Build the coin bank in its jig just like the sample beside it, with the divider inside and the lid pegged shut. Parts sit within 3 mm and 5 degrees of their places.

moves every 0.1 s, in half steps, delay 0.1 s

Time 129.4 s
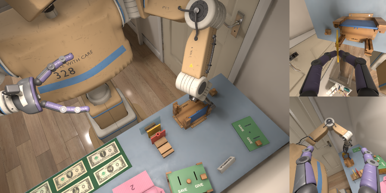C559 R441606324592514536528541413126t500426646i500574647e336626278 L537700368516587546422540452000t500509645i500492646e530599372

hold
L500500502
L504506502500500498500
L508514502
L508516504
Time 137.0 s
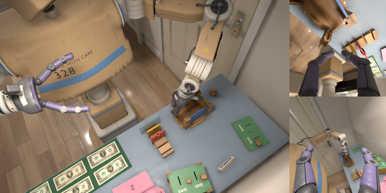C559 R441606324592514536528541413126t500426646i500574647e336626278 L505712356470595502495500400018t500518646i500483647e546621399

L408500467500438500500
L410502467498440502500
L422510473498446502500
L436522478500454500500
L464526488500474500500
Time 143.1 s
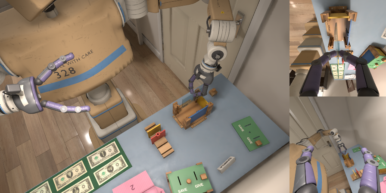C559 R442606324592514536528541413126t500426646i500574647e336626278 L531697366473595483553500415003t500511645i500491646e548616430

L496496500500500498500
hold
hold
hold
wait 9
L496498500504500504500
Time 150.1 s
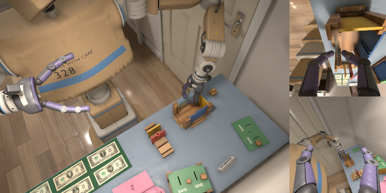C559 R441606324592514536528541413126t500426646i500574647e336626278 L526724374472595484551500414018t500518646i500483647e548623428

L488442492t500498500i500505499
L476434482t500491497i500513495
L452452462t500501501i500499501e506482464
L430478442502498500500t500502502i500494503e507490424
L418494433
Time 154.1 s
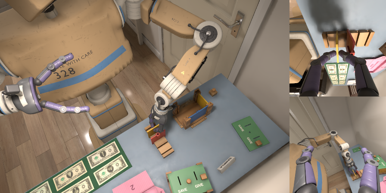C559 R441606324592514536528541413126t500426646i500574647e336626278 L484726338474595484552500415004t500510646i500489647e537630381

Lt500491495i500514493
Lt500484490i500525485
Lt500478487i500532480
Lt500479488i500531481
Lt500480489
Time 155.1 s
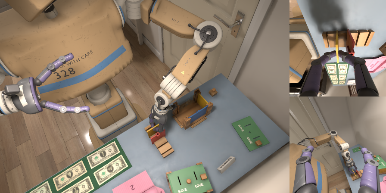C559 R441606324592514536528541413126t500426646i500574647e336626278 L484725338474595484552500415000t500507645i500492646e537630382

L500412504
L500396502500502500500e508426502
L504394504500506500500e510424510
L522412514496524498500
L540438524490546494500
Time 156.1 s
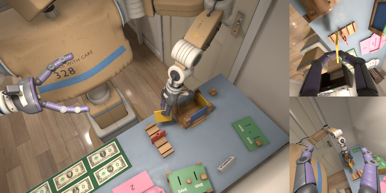C559 R441606324592514536528541413126t500426646i500574647e336626278 L498695345470594486505487401000t500507645i500492646e546610398

L556502532484562502500
L556502532484562504500
L556502530486562506500e504494518
L558504530486564508500e500488500
L554504530488562510500
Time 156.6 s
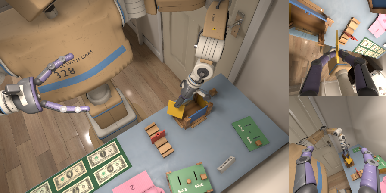C559 R441606324592514536528541413126t500426646i500574647e336626278 L511696353461592491457474414000t500507645i500492646e548610409

L550502528488558510500
L544504524490550510500
L530510516494536506500
L516516510498520502500
L504512506500510500500
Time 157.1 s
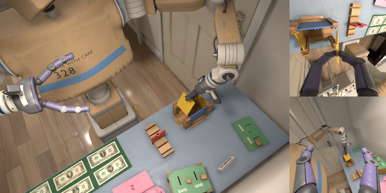C559 R441606324592514536528541413126t500426646i500574647e336626278 L525698360451587504424460449000t500507645i500492646e547608404

hold
hold
L498498502
hold
hold
hold
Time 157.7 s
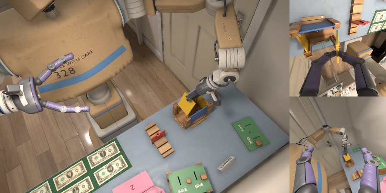C559 R441606324592514536528541413126t500426646i500574647e336626278 L526700361451587506422460452000t500507645i500492646e547609403

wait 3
L492506498
L488514494500502498500
L488514496
L492510498
L494508500
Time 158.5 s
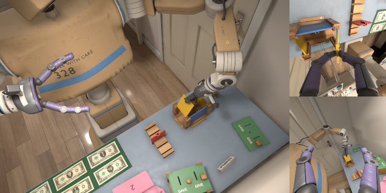C559 R441606324592514536528541413126t500426646i500574647e336626278 L525703360452587507421461453000t500507645i500492646e546611401

L496504500
L496500500
hold
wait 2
L498498502
L500496504
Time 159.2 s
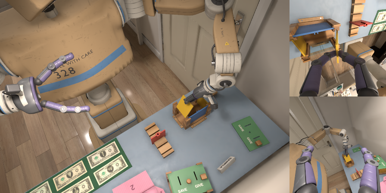C559 R441606324592514536528541413126t500426646i500574647e336626278 L524704359452587507421461453000t500507645i500492646e546611400

L502496504
L504498506
L504500506500500498500
L500500504502500494500
L488496496510500484500
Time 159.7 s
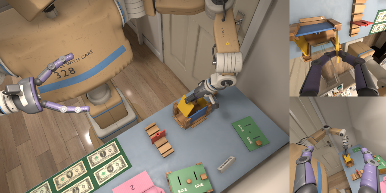C559 R441606324592514536528541413126t500426646i500574647e336626278 L525705360452588507421461453000t500507645i500492646e546611401

L476492488518500474500
L470492482520500468500
L468496482520500466500
L470500484518500468500
L472504486516500472500
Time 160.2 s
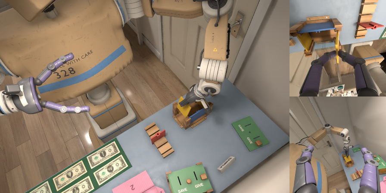C559 R441606324592514536528541413126t500426646i500574647e336626278 L522704358470594518416482449000t500507645i500492646e542608390

L482502492510500482500
hold
hold
L500498504
hold
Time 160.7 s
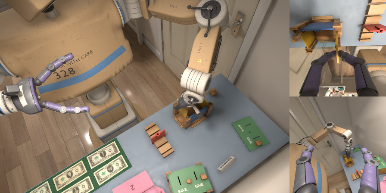C559 R441606324592514536528541413126t500426646i500574647e336626278 L518705355486595527414502448000t500507645i500492646e537608380

hold
L498512502
L498528502
L500546502
L500558502
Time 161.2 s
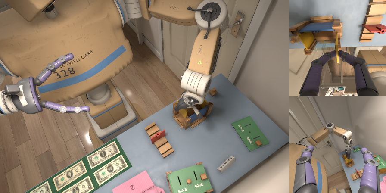C559 R441606324592514536528541413126t500426646i500574647e335626278 L517707355485595527414501449000t500507645i500492646e537610380

L498560502500500500500
L498554502
L498540502
L498524502e496526498
Le500520500
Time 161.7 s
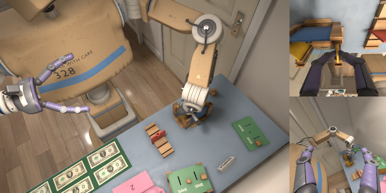C559 R441606324592514536528541413126t500426646i500574647e336626278 L518723355485595528414502448000t500507645i500492646e535620376

L498500502
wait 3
Lt500485493i500524487
Lt500495498i500509497
Lt500501500i500499500
Lt500503500i500497500
Lt500504499i500496499
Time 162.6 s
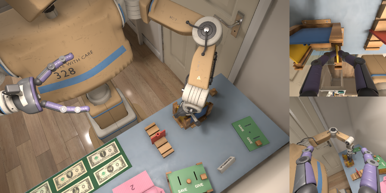C559 R441606324592514536528541413126t500426646i500574647e336626278 L518724355485595527414502448001t500508646i500490647e535622377

hold
Lt500502500
Lt500502501
Lt500503501i500499501
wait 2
L500480502t500506500i500495500
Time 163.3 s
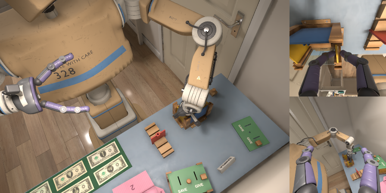C559 R441606324592514536528541413126t500426646i500574647e336626278 L517724355485595527414502448011t500514646i500486646e535622377

L498460502500498500500
L490440494500484500500
L480436486500468500500
L468454476500452500500
L462480470500438502500i500499500
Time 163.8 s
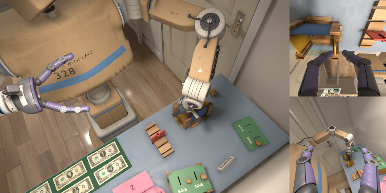C559 R441606324592514536528541413126t500426646i500574647e336626278 L516714354483595525421501439022t500520646i500481646e537616380

L458496468500434502500
L458500466500432502500
L458500466498432500500
L458500468498434500500
L456498468498432500500
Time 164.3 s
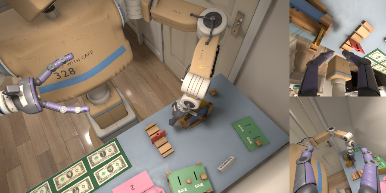C559 R441606324592514536528541413126t500426646i500574647e336626278 L505712344471595511467501406023t500520646i500480646e539620383

L456500466498432500500
L458500468500434500500e498514502
L458500468500434502500
L460508470498438500500
L464520474498446500500
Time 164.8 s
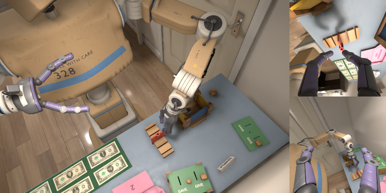C559 R441606324592514536528541413126t500426646i500574647e336626278 L494712334470595492527501404023t500520646i500480646e539625384

L476528484498464500500
L490528494500484500500
L498516500
hold
L500498504
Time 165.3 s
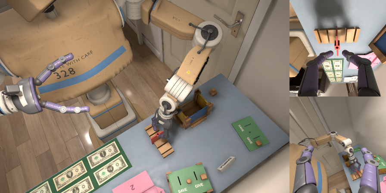C559 R441606324592514536528541413126t500426646i500574647e336626278 L489718330474595484552500415023t500520646i500480646e537632382

hold
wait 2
L498508502
L498518504
L498524504498498500500
L500522504
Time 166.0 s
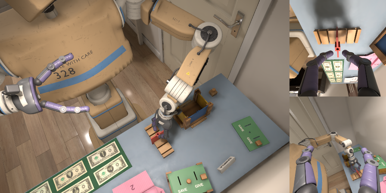C559 R441606324592514536528541413126t500426646i500574647e336626278 L489721330474595484552500415023t500520646i500480646e536633382

L500520504
L500514502
L498506502
hold
hold
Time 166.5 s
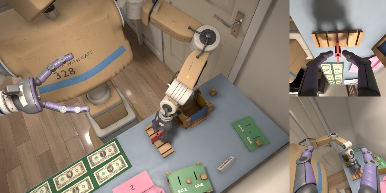C559 R441606324592514536528541413126t500426646i500574647e336626278 L489726331474595483553500415023t500520646i500480646e536636382

hold
Lt500495500i500505500
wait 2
Lt500495500i500505500
L500498502t500498500i500505500
Lt500493497i500511495
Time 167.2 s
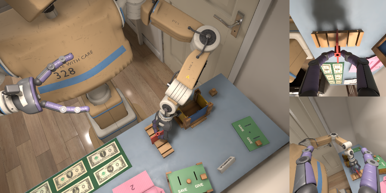C559 R441606324592514536528541413126t500426646i500574647e336626278 L488726331474595483553500415013t500515646i500485647e536636382

Lt500485493i500523489
Lt500478489i500531482
Lt500479489
Lt500478489i500531483
Lt500479489
hold
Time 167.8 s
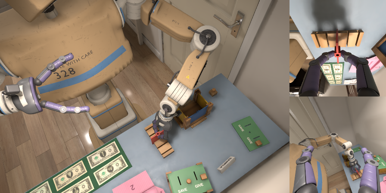C559 R441606324592514536528541413126t500426646i500574647e336626278 L489726331474595483553500415010t500513645i500487646e536636382

hold
L500480502
L500460502
L500434502
L498412502
L498396502
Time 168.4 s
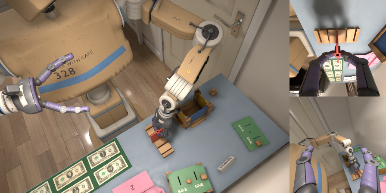C559 R441606324592514536528541413126t500426646i500574647e336626278 L489716331474595483553499415010t500513645i500487646e537632383

L504392506500496500500e512432504
L518414520496476496500
L532440534492454492500
L540474544490444490500
L544492546490440488500
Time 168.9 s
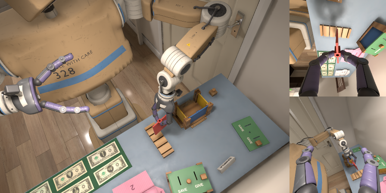C559 R441606324592514536528541413126t500426646i500574647e336626278 L494695335483595474570493429010t500513645i500487646e542618388

L542502544492438488500e502488512
L542504542494436486500e492464486
L540504540496438484500e480446456
L540504540496438484500e464434434
L540504542498438484500e443430416
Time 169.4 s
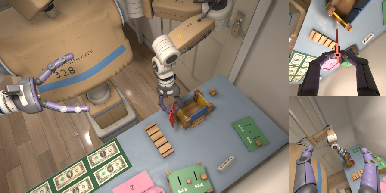C559 R441606324592514536528541413126t500426646i500574647e335626278 L505696345509593465594481472010t500513645i500487646e543612389

L542504542500436484500e425434408
L544498540502436482500e413438409
L546500540504436482500e417458425
L540502536504442484500e444486450
L536506534506448486500e466504468
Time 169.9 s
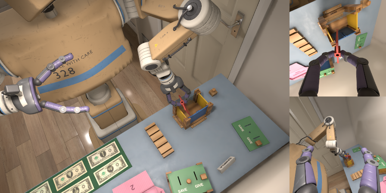C559 R441606324592514536528541413126t500426646i500574647e336626278 L518697356541589481589465530010t500513645i500487646e525596368

L524514526504462490500
L512520516502480496500
L504514508502492498500
hold
hold
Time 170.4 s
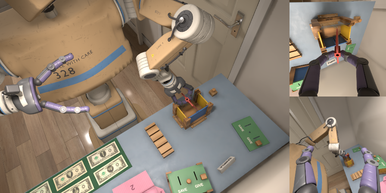C559 R441606324592514536528541413126t500426646i500574647e336626278 L523701360550587493577459549010t500513645i500487646e520599363

hold
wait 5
L504504504498500502500
L508512504498502504500
L508514504
L506512504
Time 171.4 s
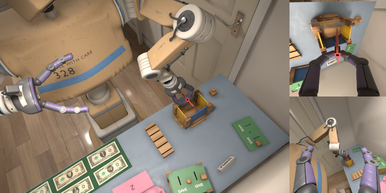C559 R441606324592514536528541413126t500426646i500574647e336626278 L524702360549587493578460548010t500513645i500487646e522600364

L502508506
L502504504
L500502504
hold
hold
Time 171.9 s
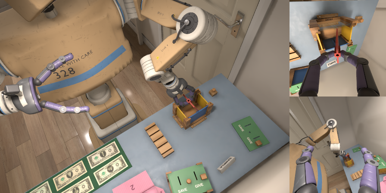C559 R441606324592514536528541413126t500426646i500574647e336626278 L525704361548587493578461548010t500513645i500487646e523603365

hold
L500498502
L498496502
L496496500
L494498498
L494500498498500502500
L496500502496500506500
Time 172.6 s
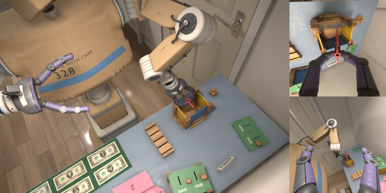C559 R441606324592514536528541413126t500426646i500574647e336626278 L524704360548587493578461548010t500513645i500487646e523603364

L508498510490500516500
L520496516484500526500e601494619
L528496520480500532500e619508677
L528498522480500534500e603534709
L526500520480500532500e569552708
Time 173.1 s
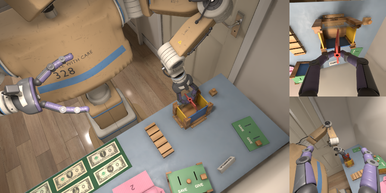C559 R441606324592514536528541413126t500426646i500574647e336626278 L527705363530594482584483552010t500512645i500486646e540602386

L526504518482500528500e533552682
L518502512488500516500e509532612
hold
hold
hold
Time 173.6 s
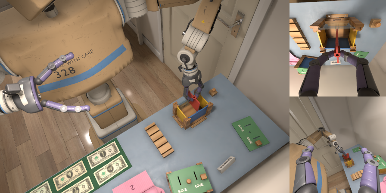C559 R441606324592514536528540413126t500426646i500574647e335626278 L532705365515595472585502552010t500512645i500486646e549611422

hold
hold
hold
L496496502
hold
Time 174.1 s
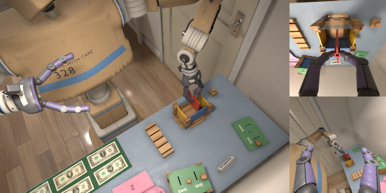C559 R441606324592514536528541413126t500426646i500574647e336626278 L532705365515595473585502553010t500512645i500486646e549611423

hold
L498498502
hold
L498504502
L498518502e500522500
L498536502e500538500
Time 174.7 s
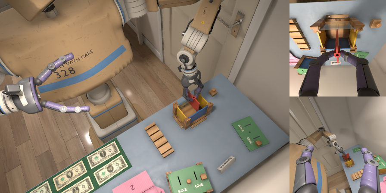C559 R441606324592514536528541413126t500426646i500574647e336626278 L531706365515595473585501552010t500512645i500486646e549612422

L500552502e500546500
L500560502e500540494
L498558502t500480491i500532482e500532490
L498546502e498524488
L498530502
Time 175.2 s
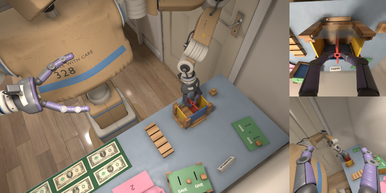C559 R441606324592514536528541413126t500426646i500574647e336626278 L531721365515595473585501553010t500513645i500487646e549621421

L498516502
hold
hold
hold
Lt500485493i500525488
Lt500495498i500509497
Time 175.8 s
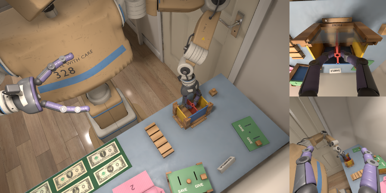C559 R441606324592514536528541413126t500426646i500574647e336626278 L531724365515595473585501553010t500513646i500486646e548624420

Lt500501500i500499500
Lt500503500i500497500
Lt500504500i500496500
Li500497500
Lt500503500
hold
Lt500502500i500499500
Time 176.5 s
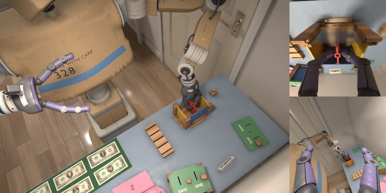C559 R441606324592514536528541413126t500426646i500574647e336626278 L531724365515595473585501553021t500519646i500482647e548624420

hold
Li500499500
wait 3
L498498500
hold
hold
L498498500
hold
hold
L498482502t500504500i500496500
L498464502
L504442510500492500500i500497500
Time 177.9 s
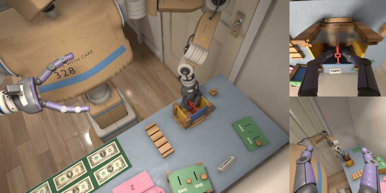C559 R441606324592514536528541413126t500426646i500574647e336626278 L531723365515595473585501553024t500521646i500480647e548623420

L512432522500480500500
L524450540500462500500
L534476554500448500500
L540492562502440500500
L542498564502440500500
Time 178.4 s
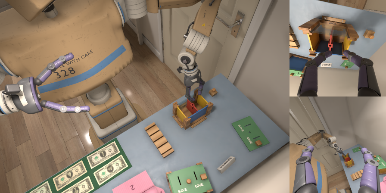C559 R441606324592514536528541413126t500426646i500574647e336626278 L536712373521595477570502572030t500524646i500477647e548618429

L542498564502440498500
L540498564502438498500
L540498564502438500500
L540498562500442500500
L538496558500444500500
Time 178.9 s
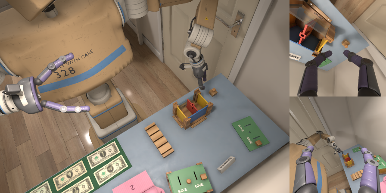C559 R441606324592514536528541413126t500426646i500574647e336626278 L547712388529595490527501596030t500524646i500477647e546618437

L532496550502452500500
L522498536502466498500
L514498524500478498500
L504496512500490500500
L500496504
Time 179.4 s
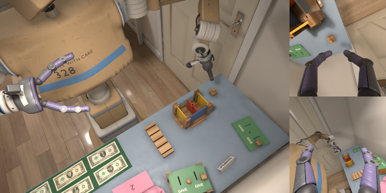C559 R441606324592514536528541413126t500426646i500574647e336626278 L556712401531595504484501599030t500524646i500477647e545618443

hold
hold
hold
B499502494
B496506484
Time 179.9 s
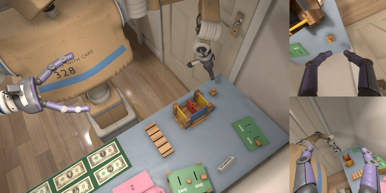C559 R441606324592514536528541413126t500426646i500574647e336626278 L556712401530595504483501599030t500524646i500477647e545618443

B493511472
B491515461
B489519450
B487523441
B485526433
